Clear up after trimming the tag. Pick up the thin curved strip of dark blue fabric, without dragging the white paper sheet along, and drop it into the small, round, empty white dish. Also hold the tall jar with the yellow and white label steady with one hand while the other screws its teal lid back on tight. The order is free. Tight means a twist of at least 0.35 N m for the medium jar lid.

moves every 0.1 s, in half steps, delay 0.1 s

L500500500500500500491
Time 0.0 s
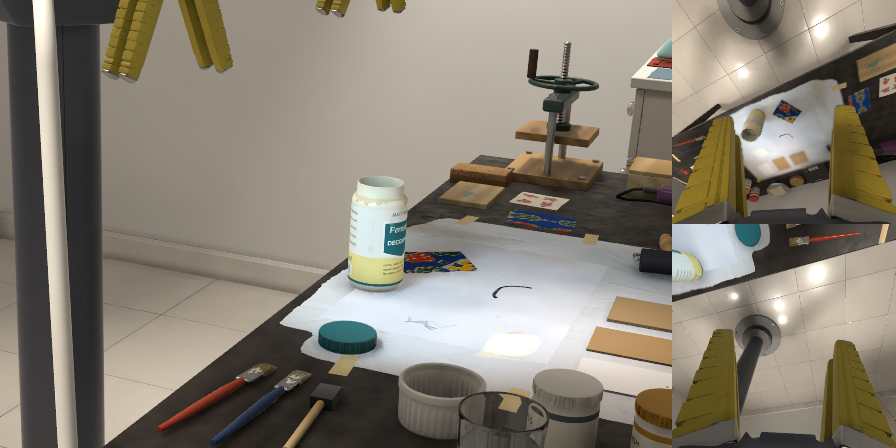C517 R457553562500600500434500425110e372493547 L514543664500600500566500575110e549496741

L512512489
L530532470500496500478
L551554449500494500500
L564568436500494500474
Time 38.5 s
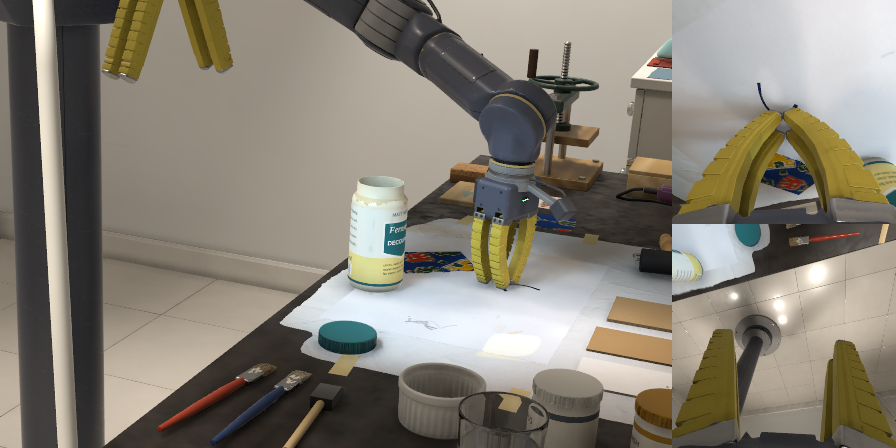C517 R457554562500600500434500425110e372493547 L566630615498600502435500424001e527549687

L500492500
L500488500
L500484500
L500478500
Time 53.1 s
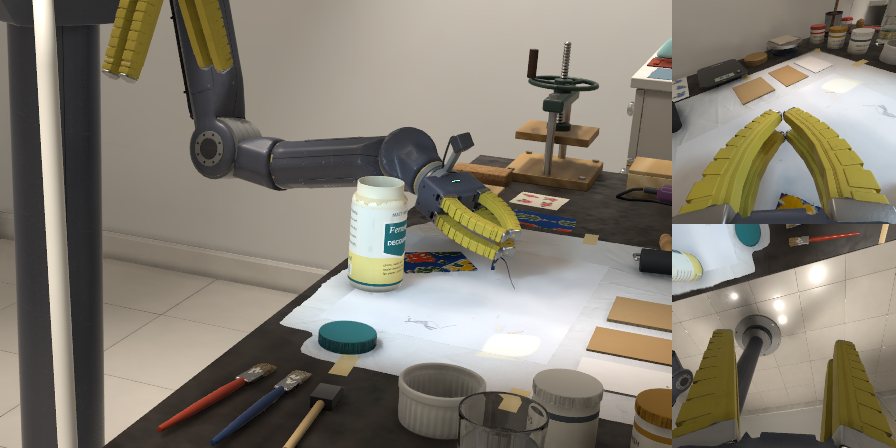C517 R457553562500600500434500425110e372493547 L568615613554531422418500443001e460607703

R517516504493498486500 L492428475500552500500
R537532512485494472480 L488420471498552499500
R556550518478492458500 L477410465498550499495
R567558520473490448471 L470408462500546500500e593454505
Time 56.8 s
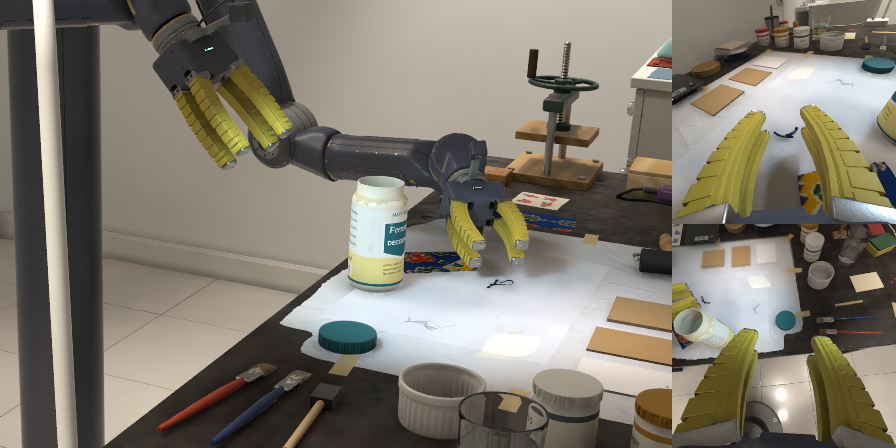C517 R482575570562572470448510415066e368532550 L566620616520530407402500480040e483603720

L503514481500476500500
L502512486498480499500
L502508488498486499504
L502506494498490499500
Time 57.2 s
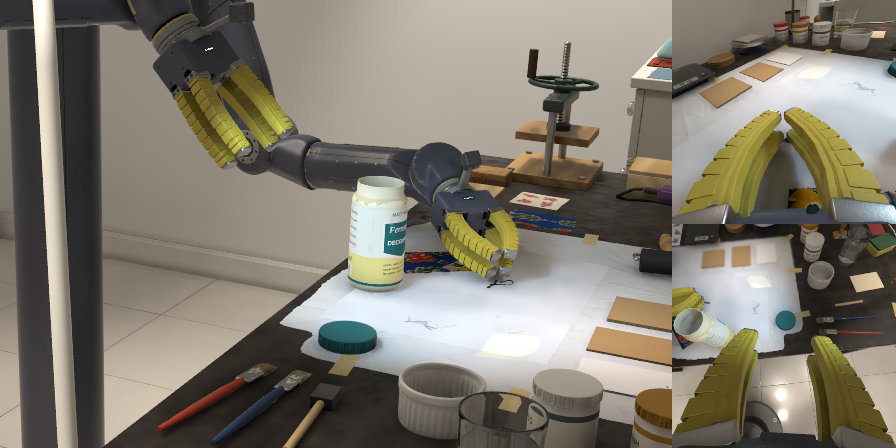C517 R482575570562572470448510415066e368532550 L566623613534530411406500465003e474606713

L502504494500492500500
hold
L501500498500498500500
hold
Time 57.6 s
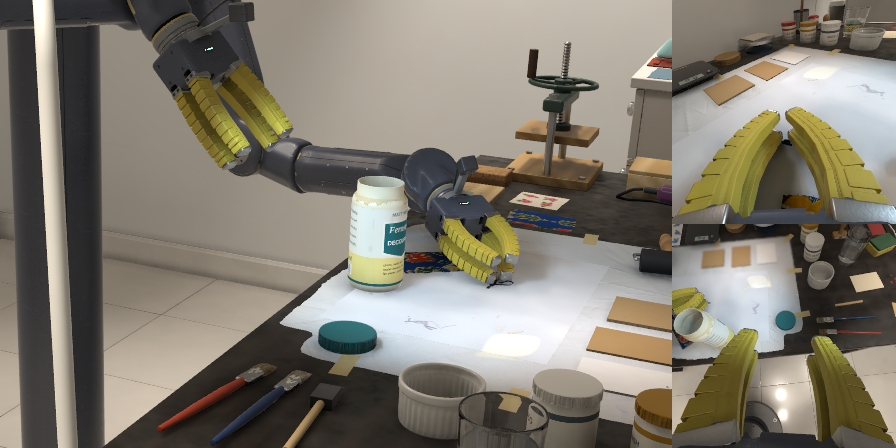C517 R482575570562572470448510415066e368532550 L566624611539530413409500460007e471606710

hold
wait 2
L500502500
L500504500
L500506500
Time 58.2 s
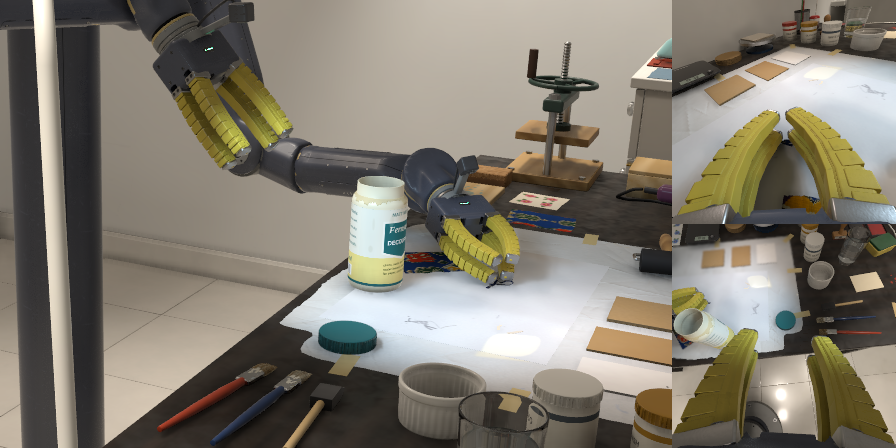C517 R482575570562572470448510415066e368532550 L567624612539529413409500459007e471606710

L500508500
hold
L500504500
hold
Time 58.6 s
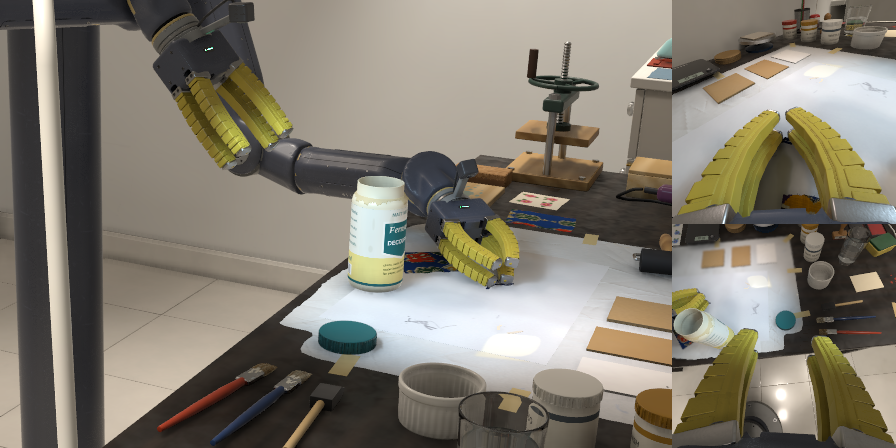C517 R482575570562572470448510415066e368532550 L567625612539529413409500459007e471606710

hold
L501502498
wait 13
L500498500
L500492500
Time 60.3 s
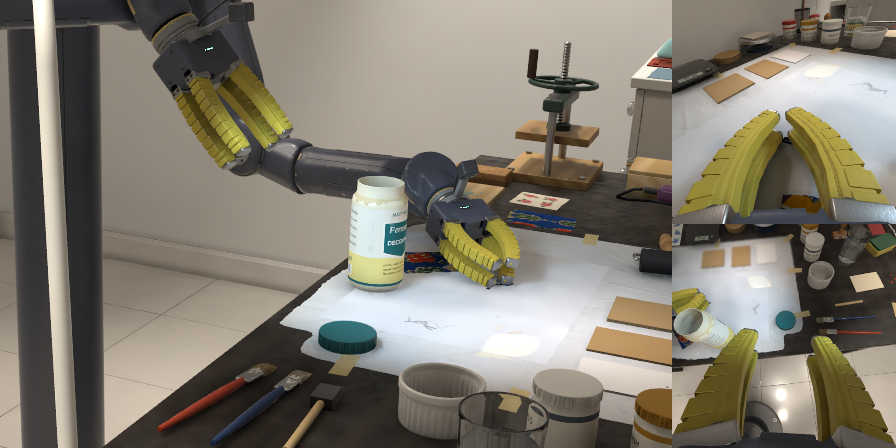C517 R482575570562572470448510415066e368532550 L567625611539529413409500459007e471606710

L501490498
L501492498500500500493
hold
hold
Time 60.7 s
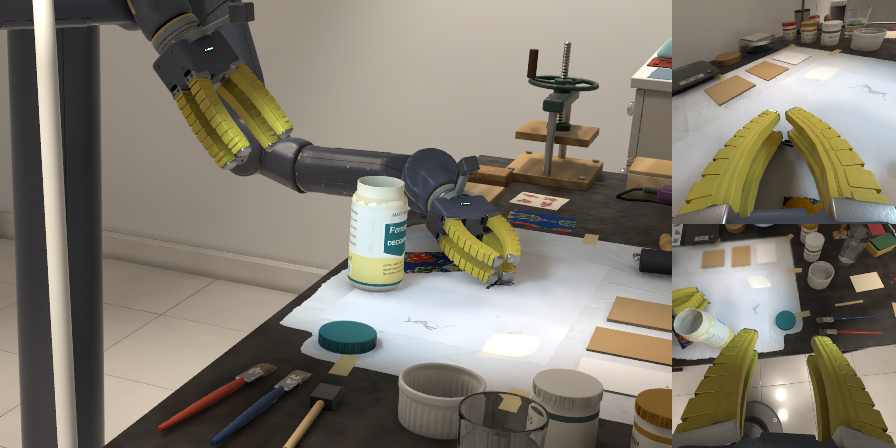C517 R482575570562572470448510415066e368532550 L567624611539529413409500459007e472606710

hold
hold
hold
hold
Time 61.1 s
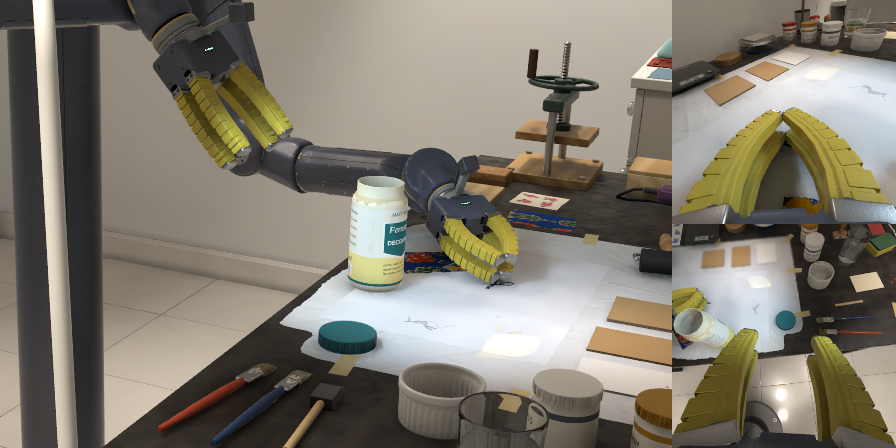C517 R482575570562572470448510415066e368532550 L567624611539529413409500459000e472606710

hold
hold
L499500502500500500514
L500502503
hold
